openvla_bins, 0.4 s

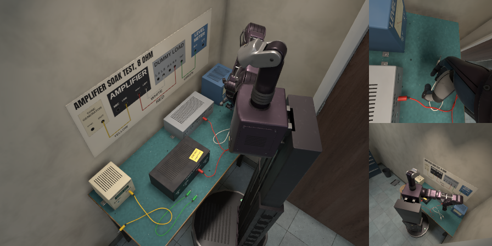R 224 -93 1468, -56 52 64, 80 14 58, 13, tips 14 22 91, 14 57 92, 5 37 62, -8 34 55, -18 33 50. Base. Camera 1234, -2 -63 -78

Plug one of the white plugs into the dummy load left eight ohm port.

135 136 131 134 172 150 38 128 128 128 128 128 128 128 128 128 128 128 128 128 128 128 128 128 128
